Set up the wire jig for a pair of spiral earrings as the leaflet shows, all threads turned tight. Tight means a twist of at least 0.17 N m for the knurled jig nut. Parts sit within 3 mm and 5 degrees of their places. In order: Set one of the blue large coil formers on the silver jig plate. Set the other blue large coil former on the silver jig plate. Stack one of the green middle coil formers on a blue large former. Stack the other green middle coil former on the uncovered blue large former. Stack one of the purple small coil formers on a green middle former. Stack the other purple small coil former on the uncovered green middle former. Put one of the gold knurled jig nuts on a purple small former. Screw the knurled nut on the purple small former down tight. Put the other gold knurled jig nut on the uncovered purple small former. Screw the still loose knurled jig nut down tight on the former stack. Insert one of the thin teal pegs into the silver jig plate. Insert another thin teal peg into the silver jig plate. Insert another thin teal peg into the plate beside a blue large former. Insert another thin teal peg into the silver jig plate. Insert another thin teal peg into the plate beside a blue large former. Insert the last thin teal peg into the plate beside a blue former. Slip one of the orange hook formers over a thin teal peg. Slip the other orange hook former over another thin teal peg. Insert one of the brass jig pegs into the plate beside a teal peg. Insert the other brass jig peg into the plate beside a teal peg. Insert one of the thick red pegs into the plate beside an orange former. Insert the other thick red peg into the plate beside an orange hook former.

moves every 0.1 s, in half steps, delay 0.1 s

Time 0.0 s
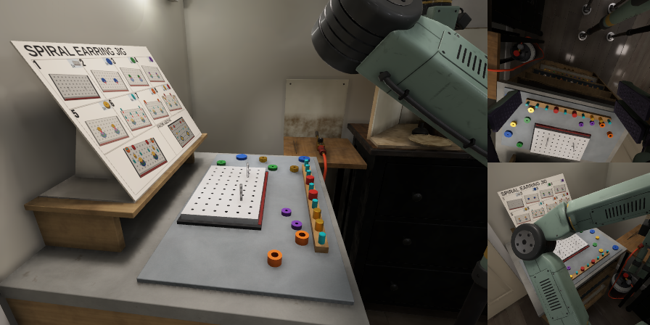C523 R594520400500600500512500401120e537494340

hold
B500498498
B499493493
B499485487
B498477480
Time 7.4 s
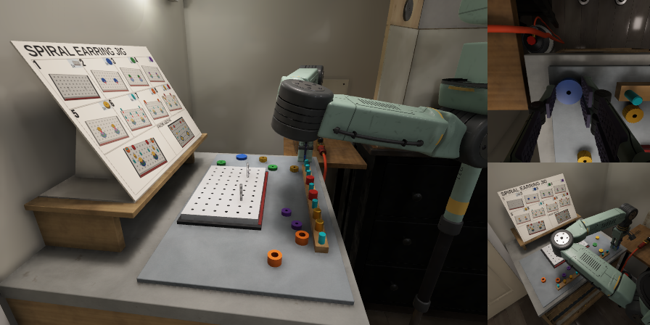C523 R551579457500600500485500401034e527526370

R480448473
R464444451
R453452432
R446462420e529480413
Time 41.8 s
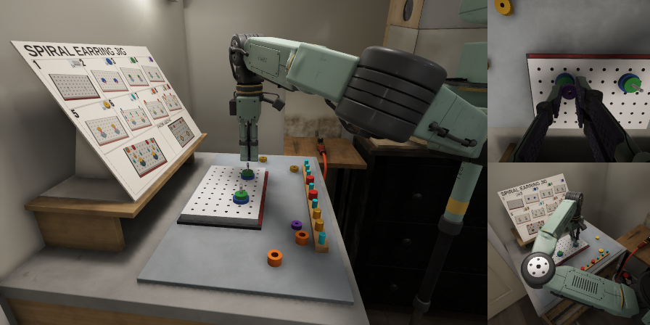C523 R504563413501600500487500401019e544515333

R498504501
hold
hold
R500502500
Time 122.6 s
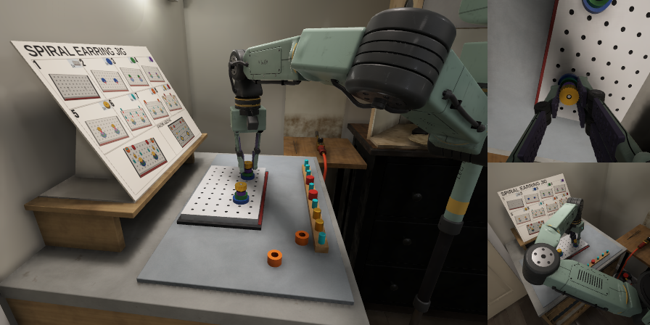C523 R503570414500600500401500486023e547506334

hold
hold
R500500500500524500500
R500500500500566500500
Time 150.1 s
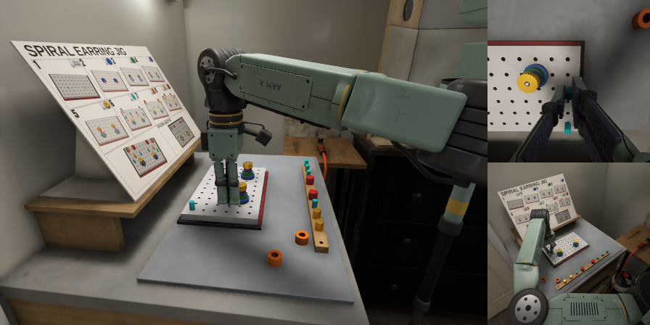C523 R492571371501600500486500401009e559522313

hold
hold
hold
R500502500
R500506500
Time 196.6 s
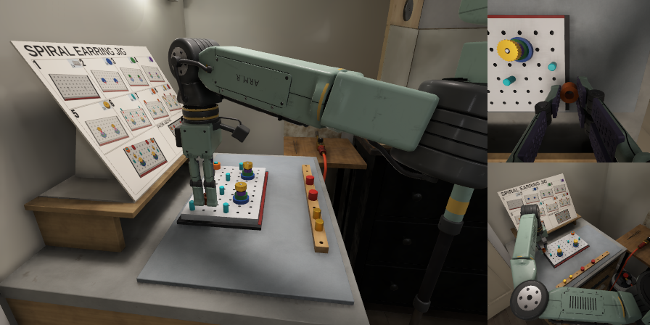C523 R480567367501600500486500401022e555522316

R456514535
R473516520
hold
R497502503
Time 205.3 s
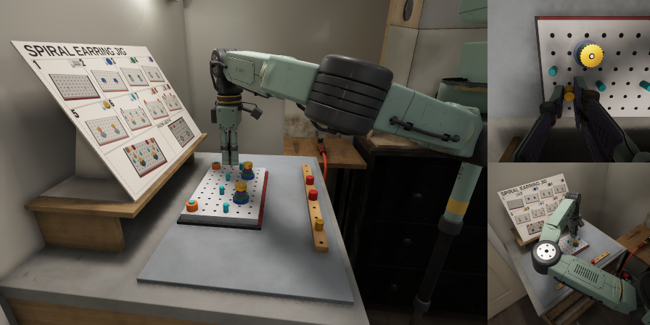C523 R491571422500600500486500401013e536517344

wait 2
R502500499
hold
R500504500
R500506500
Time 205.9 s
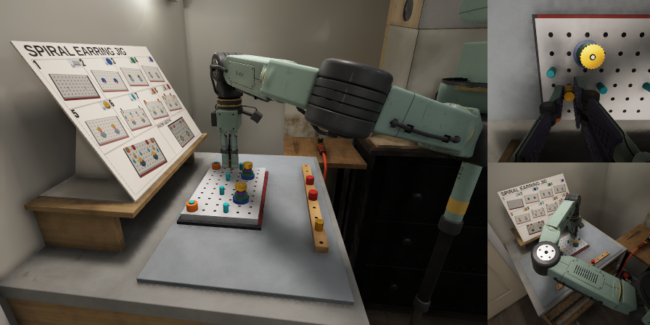C523 R491572422500600500486500401013e536518344

R500510500
R500510500
R500512500
R500514500
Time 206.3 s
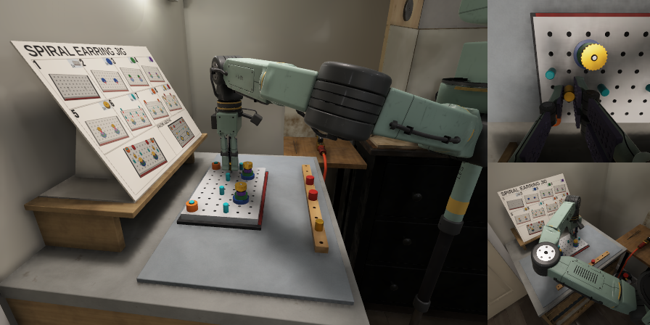C523 R491574422500600500486500401013e536519343

R500512500
R500508500
R500504500
hold
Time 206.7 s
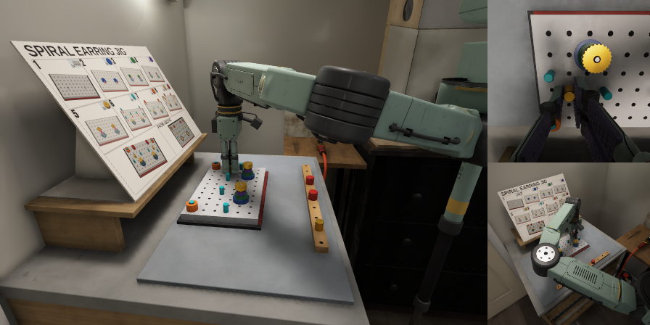C523 R491576422500600500486500401013e536520343

hold
R500500500500500500512
hold
hold
hold
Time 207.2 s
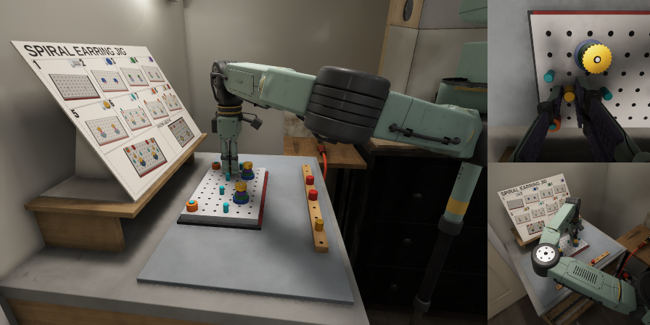C523 R491576422500600500486500401025e536520343

hold
hold
R500490500
R500470500
R500444500
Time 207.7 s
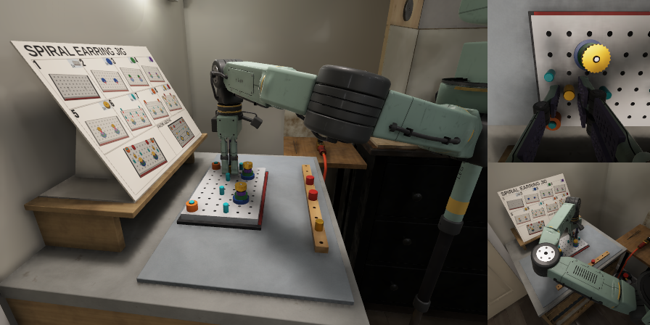C523 R491574422500600500486500401025e536519343

R500424500
R515430480500500500505e519460489
R539452447
R558474420
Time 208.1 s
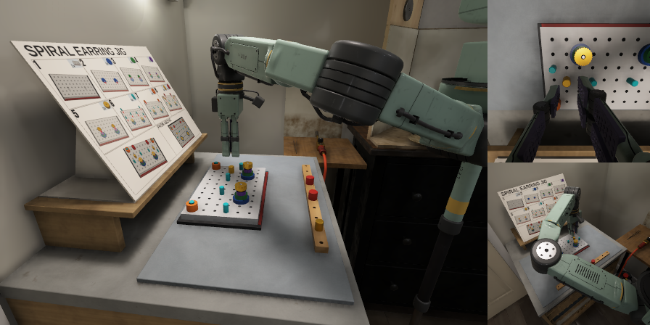C523 R495560416500600500486500401029e541511339

R563488410
R566498411
R568502406
R566504408
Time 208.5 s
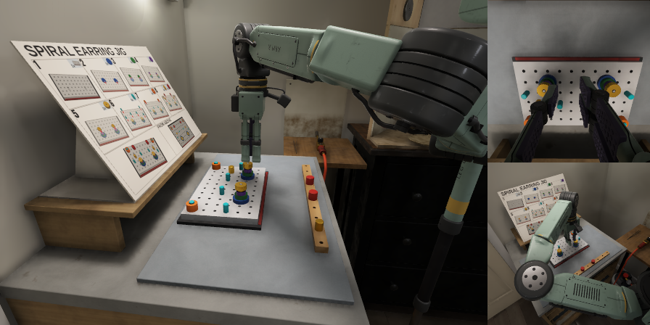C523 R509558397499600500486500401030e555512320

R566506408
R566510411
R567514409
R566518411e599526440
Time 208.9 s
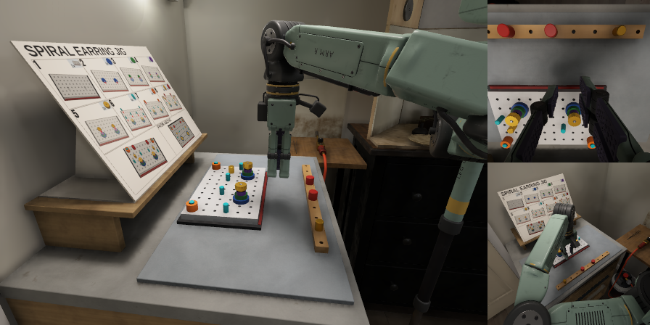C523 R523560378499600501486500401030e574517304

R561522414e602520451
R557530421e607504462
R547534437e589502475
R532538455e563514481
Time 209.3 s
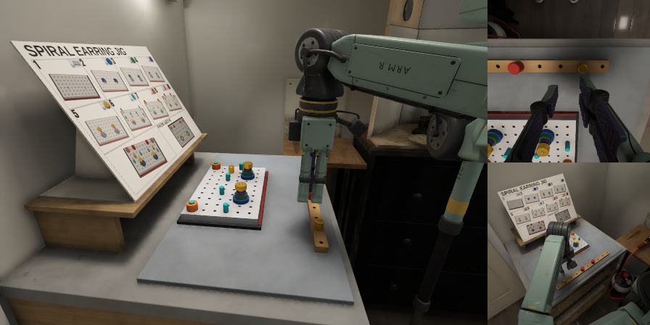C523 R535566361499600500486500401030e596519296

R516534476
R507526489
hold
hold
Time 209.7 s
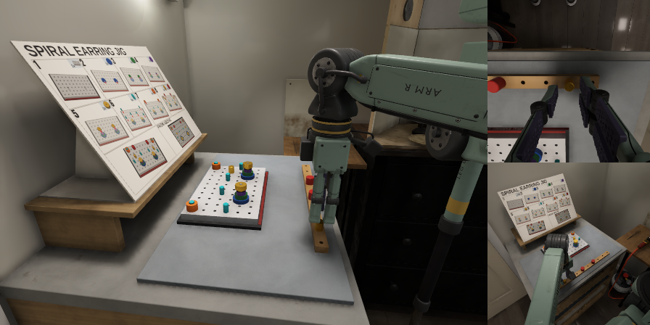C523 R537571358500600500486500401030e600522294

hold
R500522500
R500540500
R501536502
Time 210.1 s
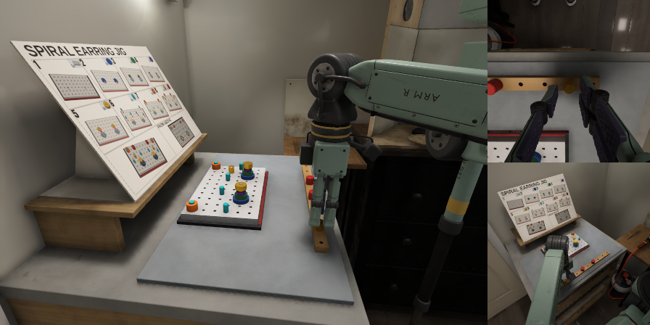C523 R537574358500600500486500401030e600523294

R500518500
R500508500
hold
hold
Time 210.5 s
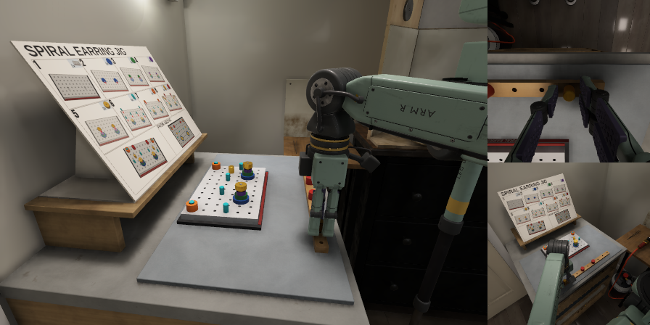C523 R537578358500600500486500401030e600526293

R500500500500500500470
hold
hold
hold
hold
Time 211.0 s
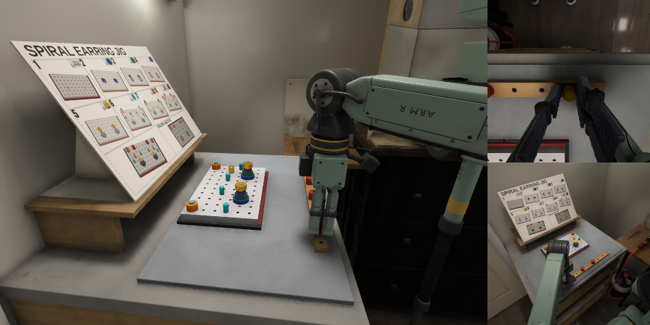C523 R537578358500600500486500401015e600526293

hold
hold
hold
hold
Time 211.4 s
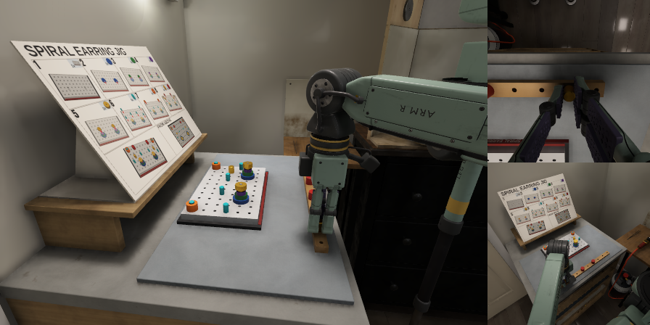C523 R537578358500600500486500401013e600526293

hold
R500476500
R494452502500498500500
R472442510500490500500
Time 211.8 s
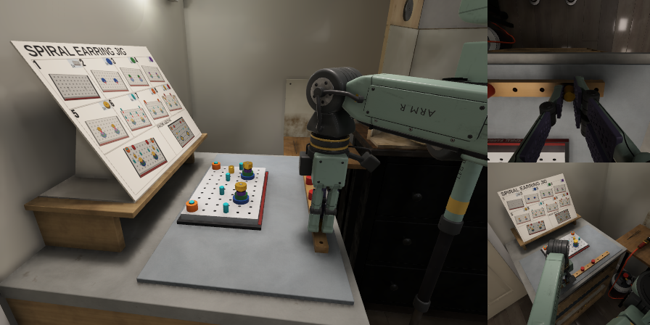C523 R537576358500600500486500401013e600525293

R447444521499480498500
R425456529500472500500
R413472534500468500500e423458539
R406484537500468500500e418466543
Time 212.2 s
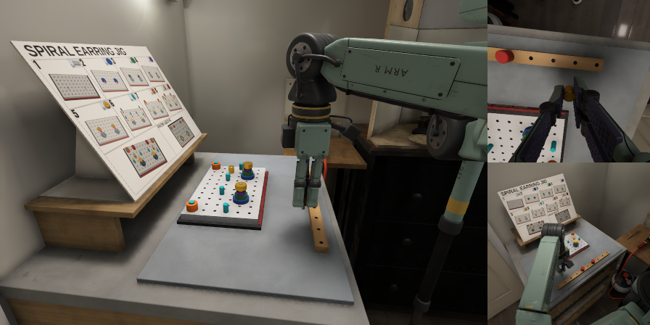C523 R525564363501600500502500400013e585514300

R403490537500468503500e419474547
R403496537500466503500e422482547
R403502537500466503500e423488552
R406510537500468503500
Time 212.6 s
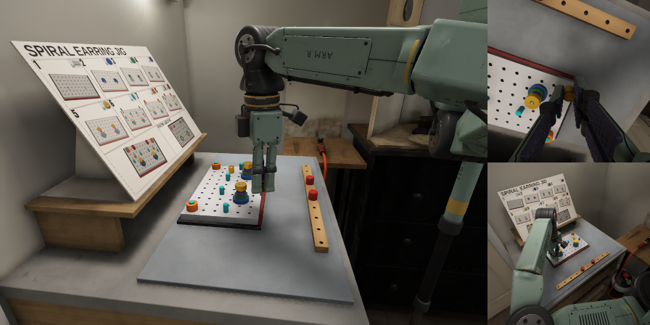C523 R504562371501600500527500404013e567510312

R413518534500468503500
R430528525500466503500
R452536517500468503500
R475536508500476503500
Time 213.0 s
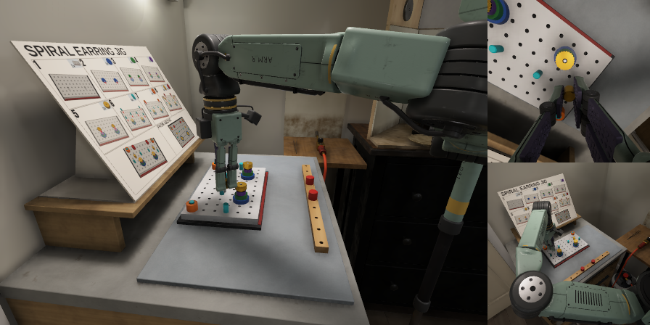C523 R487567378501600500549500413013e556511320

R493530501500484500500
R502518499500492500500
hold
hold
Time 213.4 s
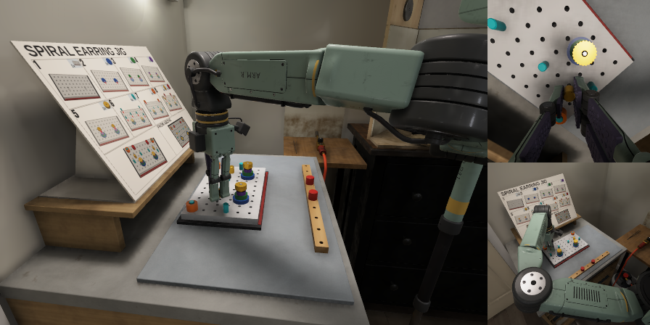C523 R485572378500600500558500419013e555513320

hold
R499504498
R499506498
R500510500
R500510500
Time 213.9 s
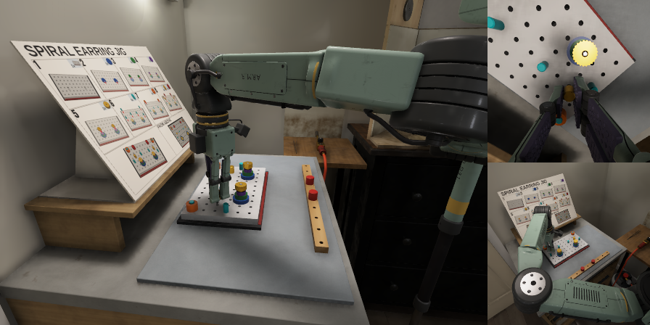C523 R485572378500600500558500419013e555513320

R500512500
R500514500
R500512500
R500508500
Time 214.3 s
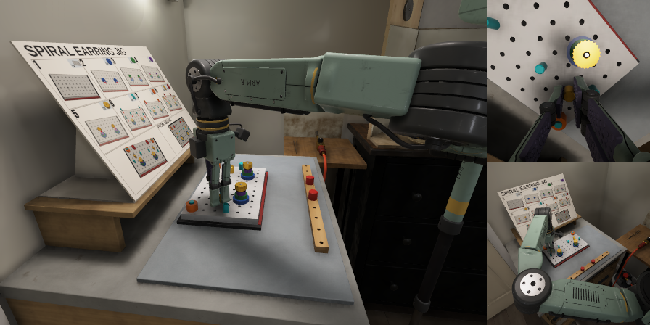C523 R485575378500600500558500418013e554515320

R500504500
R500502500
hold
hold
R500500500500500500510
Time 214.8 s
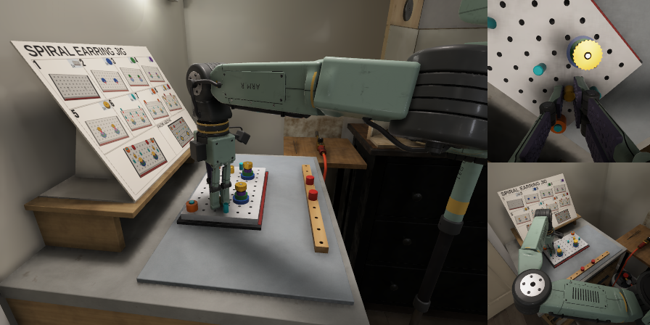C523 R485576378500600500558500419013e554515320

R500500500500500500509
hold
hold
R500492500
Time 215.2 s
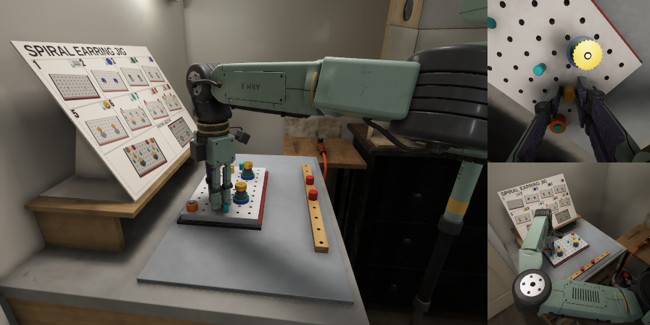C523 R485576378500600500558500419022e554515320

R500476500
R500458500
R500444500
R518440503500506500513
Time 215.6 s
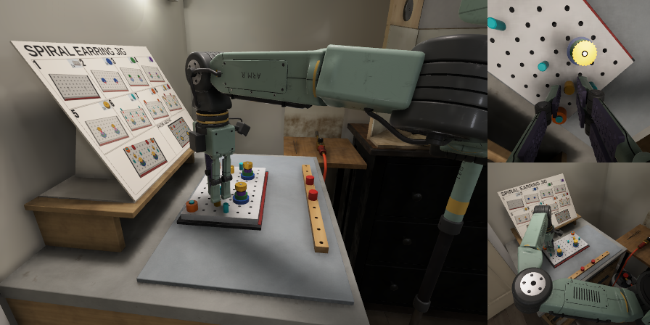C523 R485568378500600500558500419022e555511321

R552452509500516500500
R580468514500526500500e531506469
R592482517500530500500e533520462
R597496515500532497500
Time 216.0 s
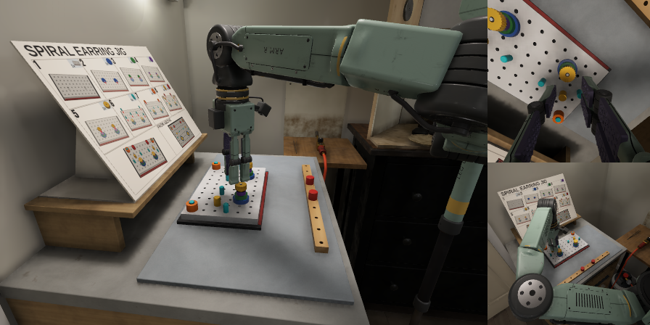C523 R500560381499600500544500410035e562511315

R597504515500534497500
R598508517502534499500
R598512517502532499500
R595516517499532498500
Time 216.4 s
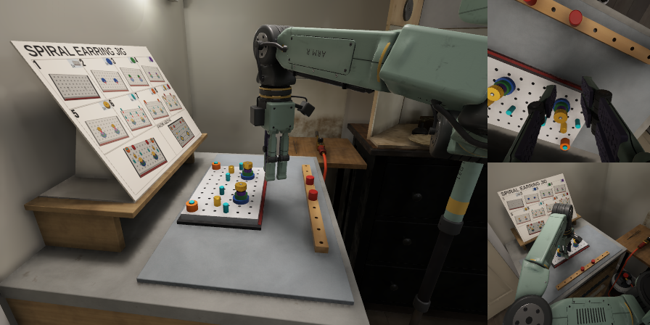C523 R518561384499600500524501403035e568512310

R591522518499534498500
R577526514500534497500e524504485
R560530509500532497500e521502488
R543530508500528497500e508512491
